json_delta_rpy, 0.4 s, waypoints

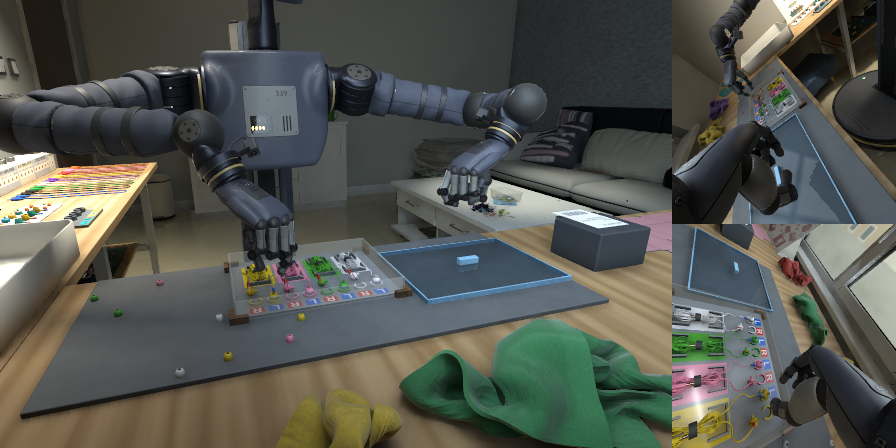R 526 -75 73, 3 -2 -100, 67 75 0, 13, tips 15 27 124, 16 65 125, 6 44 74, -10 41 66, -21 39 60. L 442 318 105, 0 0 -100, -2 100 0, 11, tips 17 -28 107, 17 -65 108, 7 -44 74, -10 -40 66, -21 -39 59. Base. Camera 1110 -147 324, -91 28 -30, 29 96 -2

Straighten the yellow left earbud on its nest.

{"right": {"position": {"x": -0.6, "y": 0.4, "z": -0.3}, "rotation": {"roll": 0.0, "pitch": 0.0, "yaw": -0.1}, "grip": 0.00, "thumb": {"thumb_x": 0.6, "thumb_y": 12.8, "thumb_z": -3.3}, "index": {"index_x": 1.5, "index_y": -13.2, "index_z": -3.6}, "middle": {"middle_x": 0.1, "middle_y": 0.0, "middle_z": -2.3}, "ring": {"ring_x": -0.5, "ring_y": 0.0, "ring_z": -2.3}, "little": {"little_x": 0.0, "little_y": 0.0, "little_z": -1.8}}, "left": {"position": {"x": 0.0, "y": 0.0, "z": -0.1}, "thumb": {"thumb_x": -0.3, "thumb_y": 0.5, "thumb_z": -0.6}, "index": {"index_x": 0.0, "index_y": 0.3, "index_z": -0.1}, "middle": {"middle_x": 0.0, "middle_y": -0.1, "middle_z": -0.2}, "ring": {"ring_x": 0.0, "ring_y": 0.1, "ring_z": 0.0}, "little": {"little_x": 0.5, "little_y": -0.1, "little_z": -0.7}}, "base": {"forward": 0.1, "left": 0.0, "turn_left": 0.0}}
